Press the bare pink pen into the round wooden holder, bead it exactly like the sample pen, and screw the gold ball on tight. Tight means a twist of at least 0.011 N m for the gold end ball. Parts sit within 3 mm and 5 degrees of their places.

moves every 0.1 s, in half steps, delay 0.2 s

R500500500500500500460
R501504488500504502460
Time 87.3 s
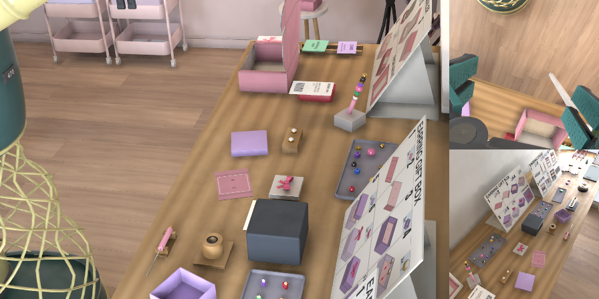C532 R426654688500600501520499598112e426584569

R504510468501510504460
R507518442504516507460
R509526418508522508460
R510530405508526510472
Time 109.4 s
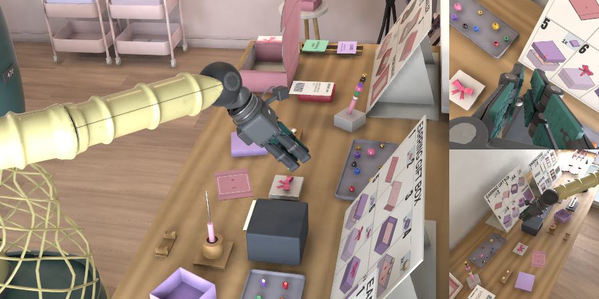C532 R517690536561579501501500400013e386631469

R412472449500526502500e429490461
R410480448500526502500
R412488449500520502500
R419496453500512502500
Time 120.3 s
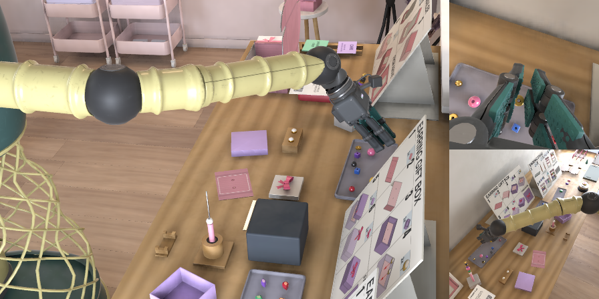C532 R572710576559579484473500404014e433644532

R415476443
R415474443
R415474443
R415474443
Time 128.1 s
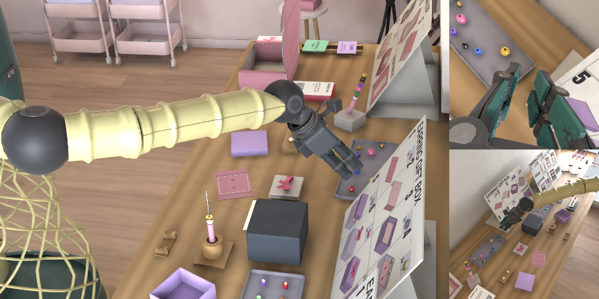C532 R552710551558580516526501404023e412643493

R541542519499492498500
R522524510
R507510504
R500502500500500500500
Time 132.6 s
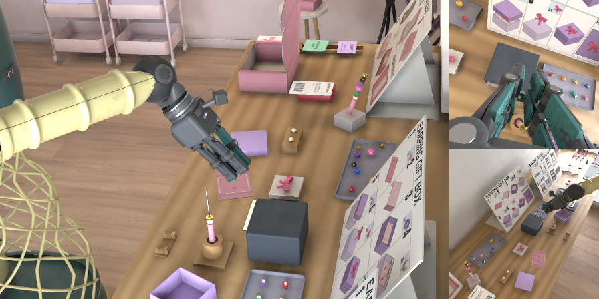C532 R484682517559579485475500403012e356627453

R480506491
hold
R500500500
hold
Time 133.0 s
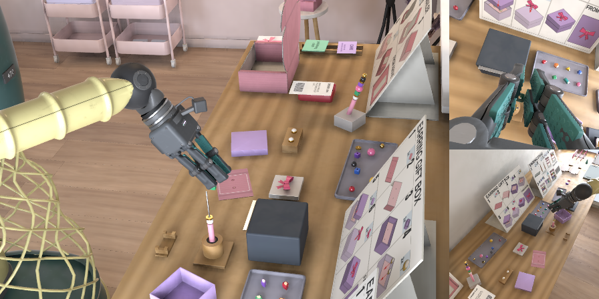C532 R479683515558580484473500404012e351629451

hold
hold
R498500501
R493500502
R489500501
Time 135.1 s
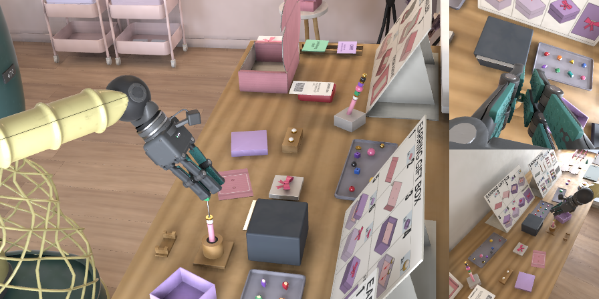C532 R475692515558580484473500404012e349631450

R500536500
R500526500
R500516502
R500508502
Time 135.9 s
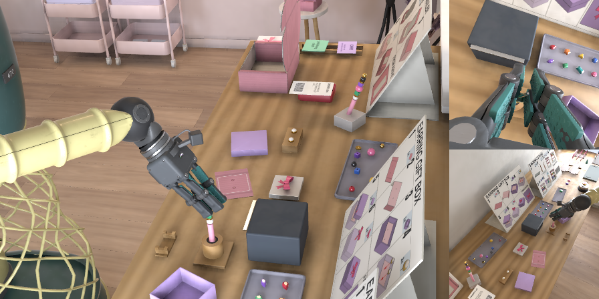C532 R475701515558580484473500404012e350634450

hold
R500500502
R500488502
R500466502
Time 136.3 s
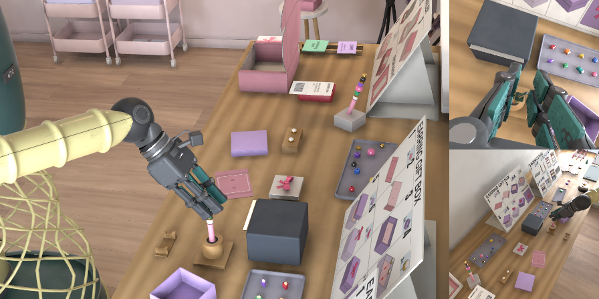C532 R475701515558580484473500404020e350634450

R500438502e496486501
R501414502e496482501
R520416518500500500511e520474509
R551446542
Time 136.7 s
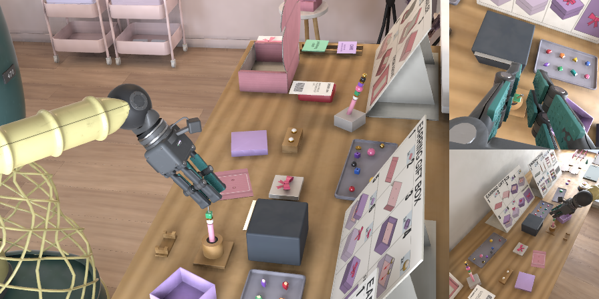C532 R475691515558580484473500404020e349632450

R573480560
R582504568
R582518568
R580524568
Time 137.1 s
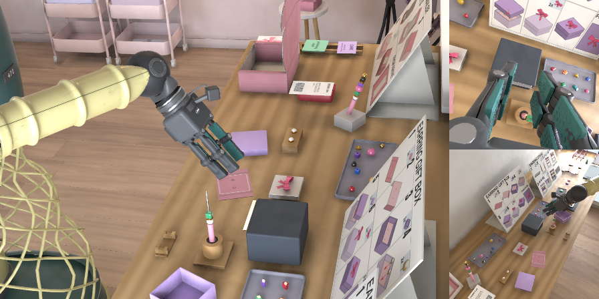C532 R487682524558580484473500404031e360626455

R580528568
R580530568e588512558
R580530568e586516561
R580530568e581514564
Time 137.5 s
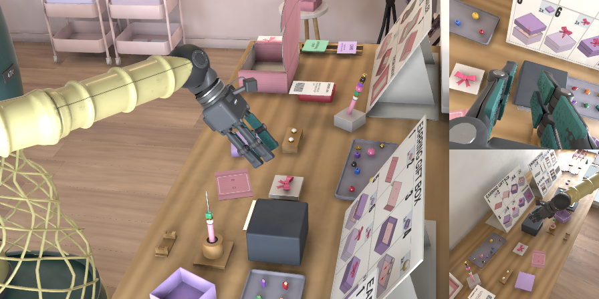C532 R507688541557580484473500404031e387626470

R580528568e578518567
R580528568
R580530566
R580530566
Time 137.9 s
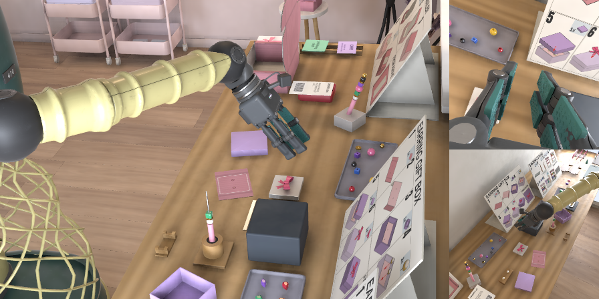C532 R525694556557580484473500404031e405629486

R580530566
R580528566
R578530567
R578532567
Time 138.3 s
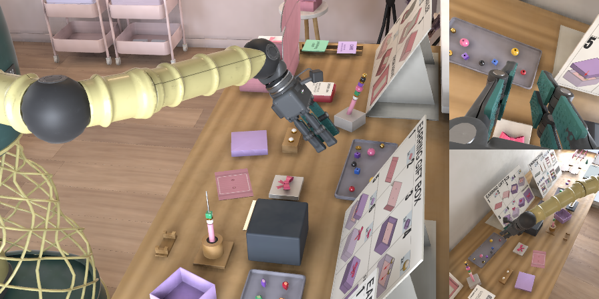C532 R541700568557580484473500404031e416632499

R578532565
R577538563
R573546560
R566552556
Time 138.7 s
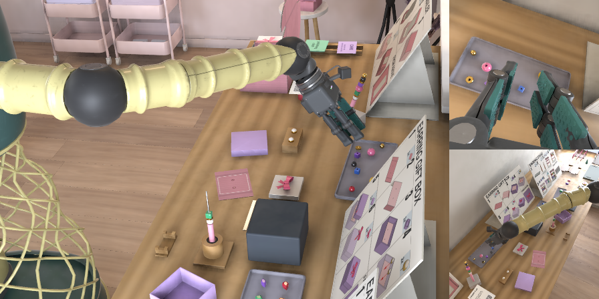C532 R558707583557581484473500404031e429638521

R555548545
R538540530
R521524516
hold
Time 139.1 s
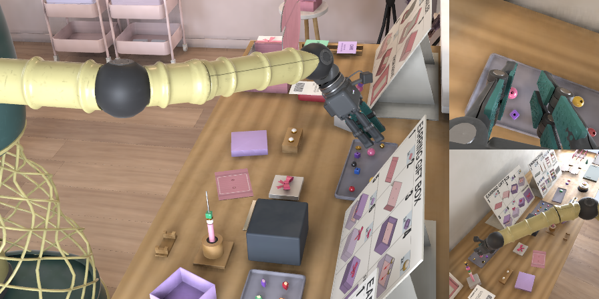C532 R572718594557581484473500404031e436647544

R501502496
hold
R500500500
R500506500500500500496
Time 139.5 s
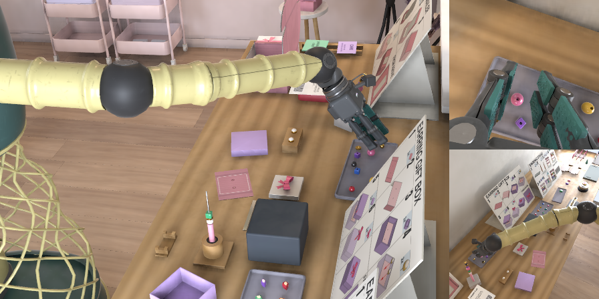C532 R574720595558580484473500404031e437650548

R500520498
R500528498
R502528500
R500520502
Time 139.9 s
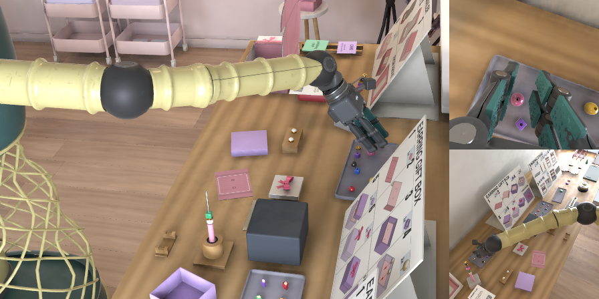C532 R574724595558580484473500404027e437652549

R498510501
R500502500
hold
R500500500
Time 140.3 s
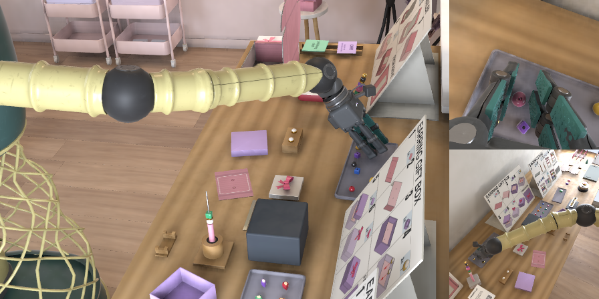C532 R574727595558580484473500404027e437654550

R500500500500500500488
hold
hold
hold
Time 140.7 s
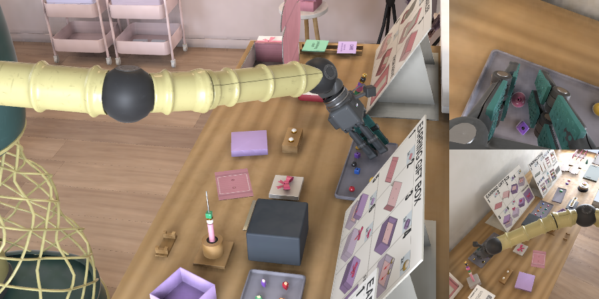C532 R574727595558580484473500404019e437654550

hold
R500500500500500500494
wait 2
R498476501
R496452499e498478483
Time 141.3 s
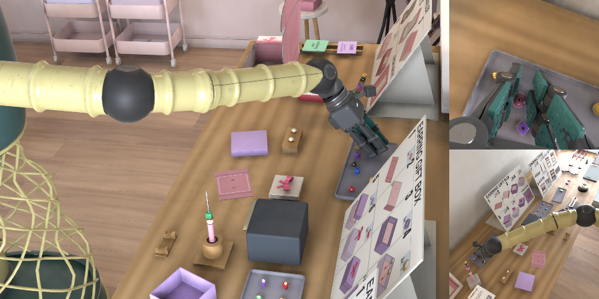C532 R574727595558580484473500404018e437654550

R488426489e494462466
R474418479500500500500e490454444
R453426457e479448412
R434448442e466456392
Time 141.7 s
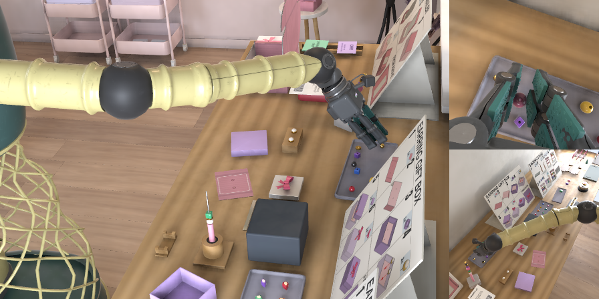C532 R573718594558580484473500404018e437649546

R425462431
R421472430
R420476432
R421474430
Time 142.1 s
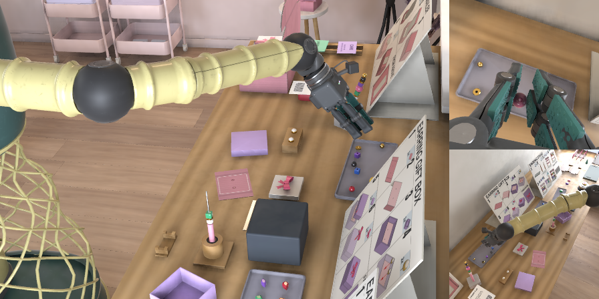C532 R560704583559579484473500404018e430639524

R419474430
R419476430
R421476430
R421474430e430486418
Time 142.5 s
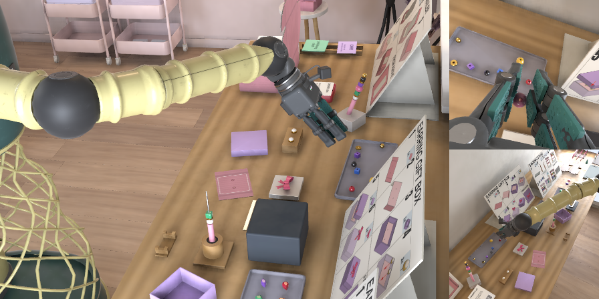C532 R542699568559579484473500404018e418632502

R421472430e427490422
R419476430
R419474430
R418474432
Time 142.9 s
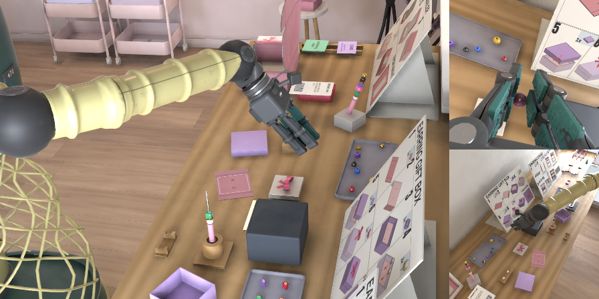C532 R524693553559579484473500404018e403629483

R420476432
R421478430
R419482430e406504441
R419486430
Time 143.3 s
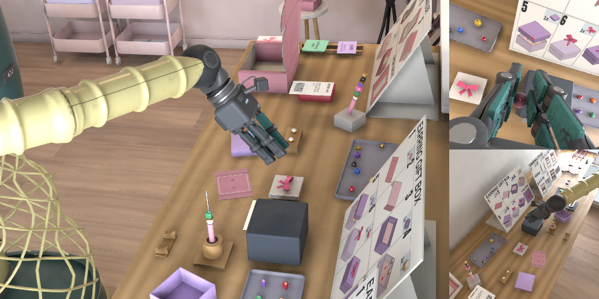C532 R506687537559579484473500404018e384626468

R421492430
R426498436
R442504452
R461506467
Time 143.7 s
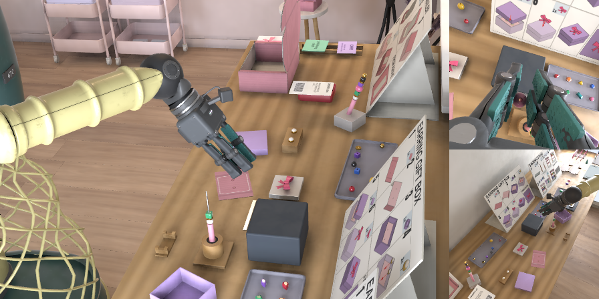C532 R489684522559579484473500404018e363627456

R481504485
R495502497
hold
hold
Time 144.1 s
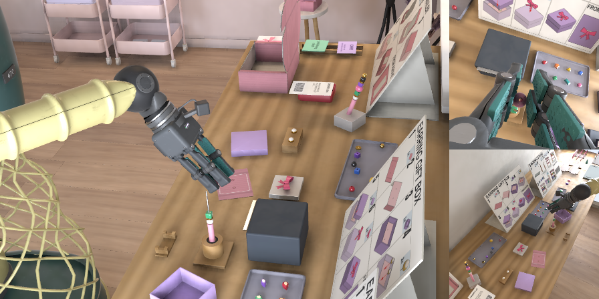C532 R480684514558580484473500404018e351628451

hold
R495500503
R491500502
R489500501
R489500501
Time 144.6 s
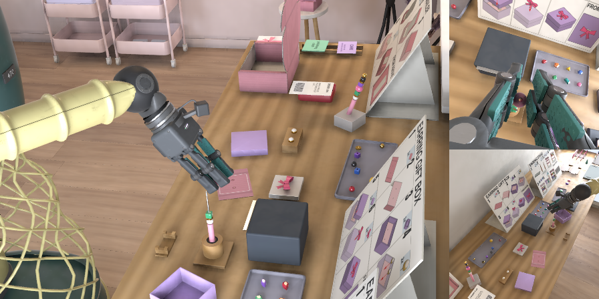C532 R479685514558580484473500404018e351628451

R489502503
R491504504
R493506502
R498510501
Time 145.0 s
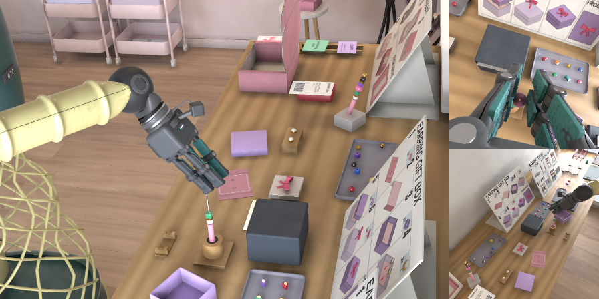C532 R477685514558580484473500404018e349629451

R500510502
R500508502
R500504502
hold
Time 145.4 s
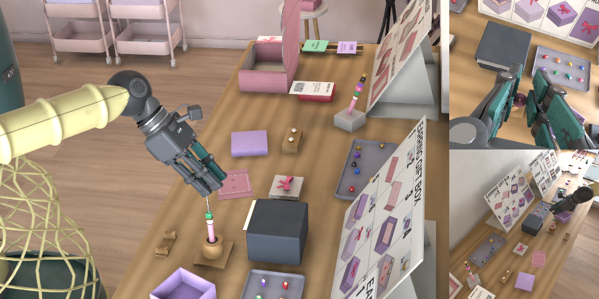C532 R476687515558580484473500404018e349629450

hold
R500516500
R500534500e502520499
R500544500
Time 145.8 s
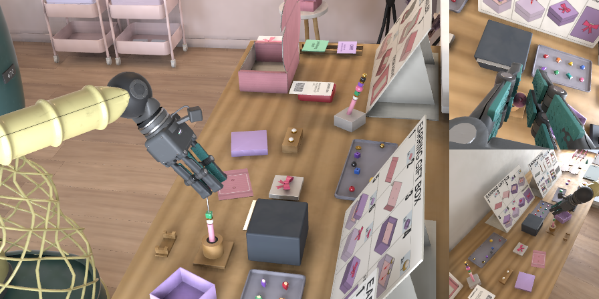C532 R476688515558580484473500404018e349629450

R500544502
R500532502
R500520502
R500510502
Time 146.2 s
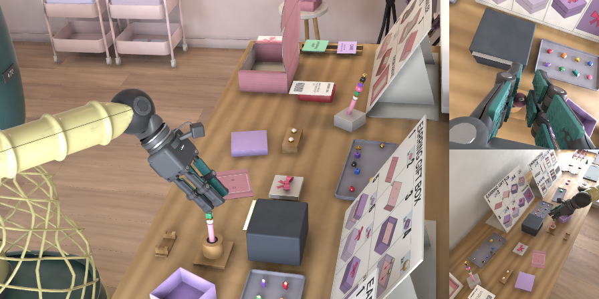C532 R476697514558580484473500404018e350633450

hold
hold
R500500500500500500514
R500500500500500500510
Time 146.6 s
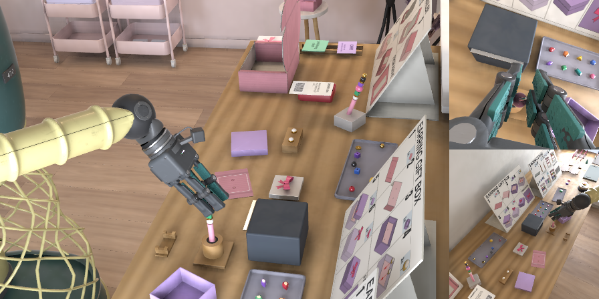C532 R476699515558580484473500404018e350634450

hold
hold
hold
R500484502
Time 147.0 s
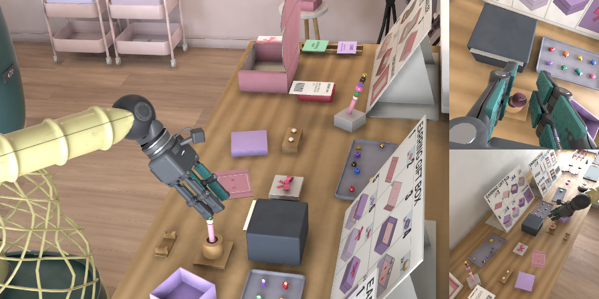C532 R476699514558580484473500404028e350634450

R500462502500500500495
R501436504
R506414508
R530424526500506500500
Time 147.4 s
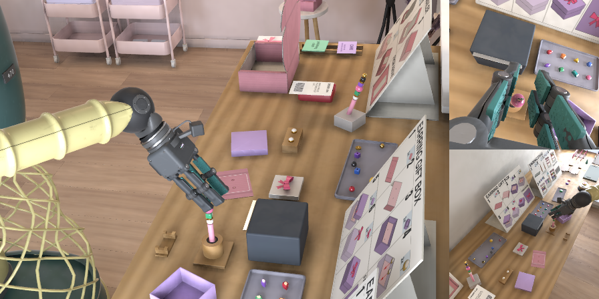C532 R476694514558580484473500404024e350633450

R559462552500514500500
R577498569500518502500e615484550
R582516575498516501500e620498557
R579524572498514500500e612500562
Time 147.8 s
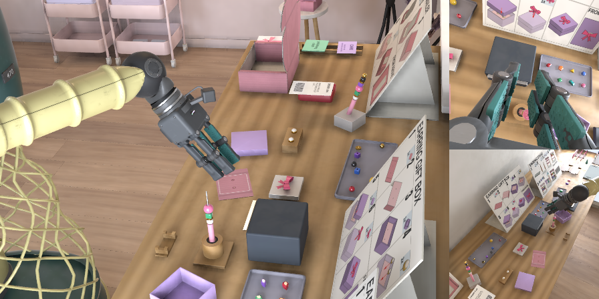C532 R487682524556580479465500406024e366625457

R577526571500514498500
R577530571500514498500
R579532572499514498500
R577532571499514498500
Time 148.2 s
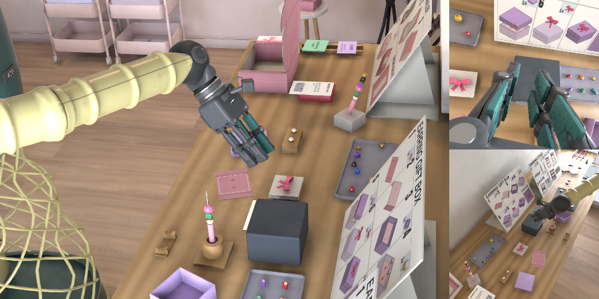C532 R505688540553580473455500411024e390625472

R577532569500514498500
R577532569500514498500e583522587
R577532569498514500500e580528593
R577532569498514500500
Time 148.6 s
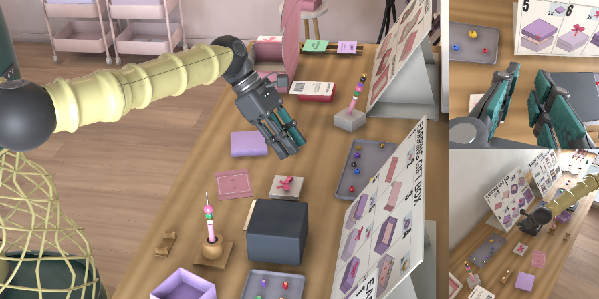C532 R520694553550580468446500416024e405627486

R577532571500516498500
R577530569500516498500
R577532569499514498500
R575536569499512498500
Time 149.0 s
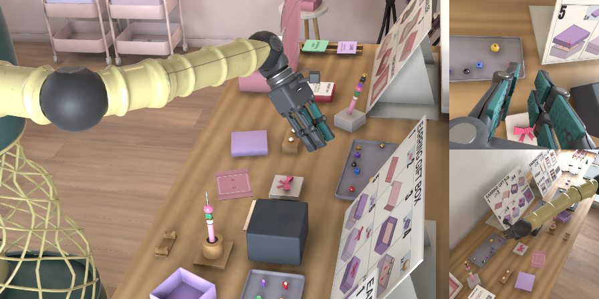C532 R537701569546580462437499423023e422633509

R573542568500512498500
R570546563501512496500
R566552558499512496500
R553548544499510498500
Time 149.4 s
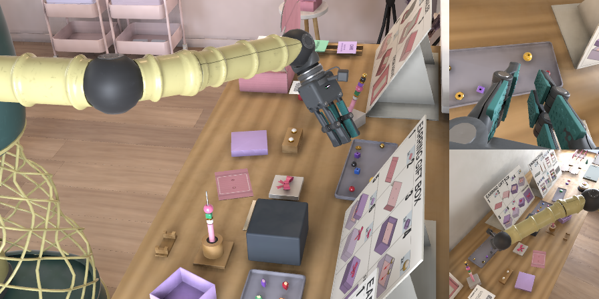C532 R554710584541581458429499430023e434640535

R533538531499506498500
R519522515
hold
R502500499500500498500
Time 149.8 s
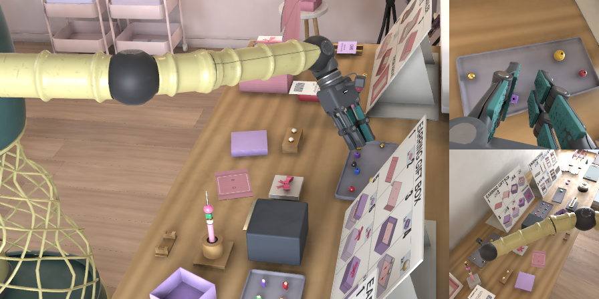C532 R564720593538580454424499435024e439650560

hold
R500500500500500500496
R500508500
R500522500
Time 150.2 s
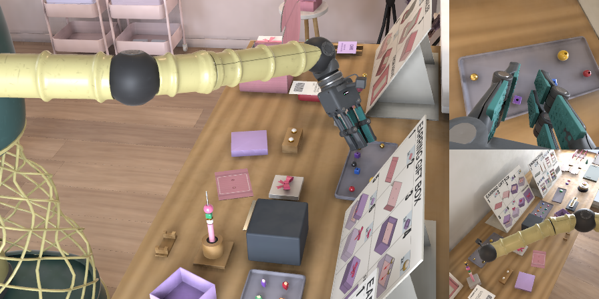C532 R564720593539580454424500435023e439651562

R500528502
R500528502
R500518500
R499508498
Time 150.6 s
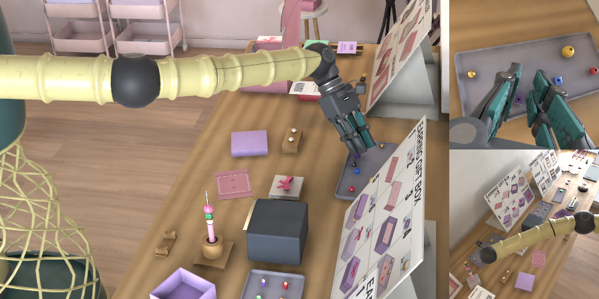C532 R564725593539580454424500435020e439653563

R498502500
R500502500
R500500500500500500489
hold
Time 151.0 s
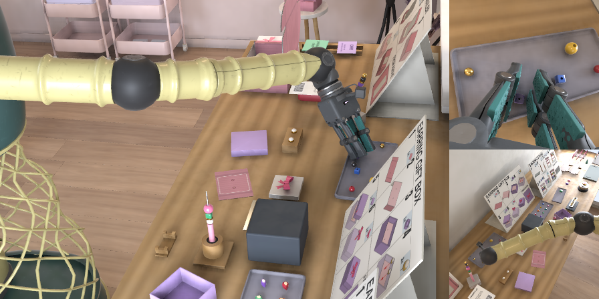C532 R564727593539580454424500435020e439655563

hold
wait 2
R500500500500500500496
hold
hold
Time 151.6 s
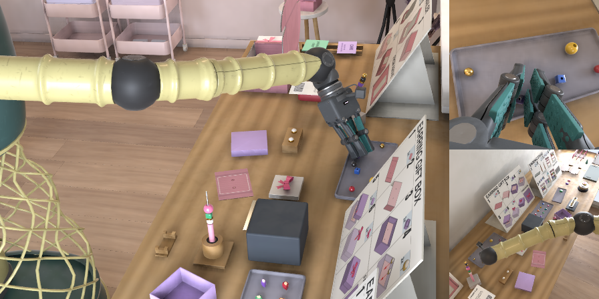C532 R564727593539580454424500435012e439655563

R500478502
R498454500
R490430491
R478420482500498500500
R460426461500492500500
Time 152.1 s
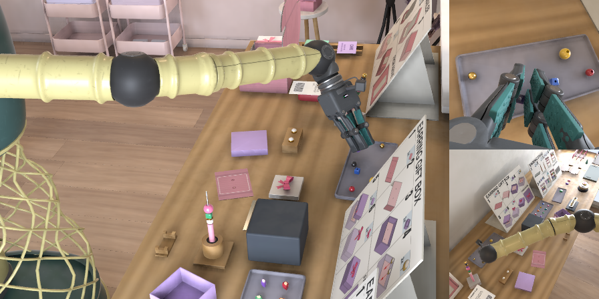C532 R564721593539580454424500435012e439652562

R444444446500486500500e473458371
R432460435500484502500
R429470432501484502500
R427474432501484502500
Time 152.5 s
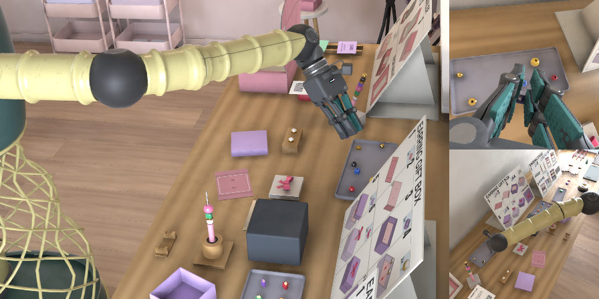C532 R552705582544579458431500428012e434639534

R427474432501484502500
R427474432500484502500
R427472432500484502500
R427474432499484504500
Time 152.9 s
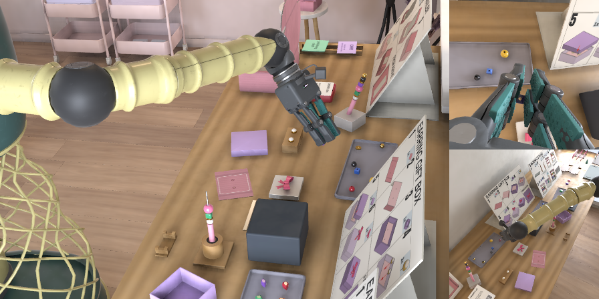C532 R538700569549579463439501421012e425634514

R427472432501484502500
R427474432501484502500e419490405
R427474432500484502500e416492410
R427474432500484502500e414490418
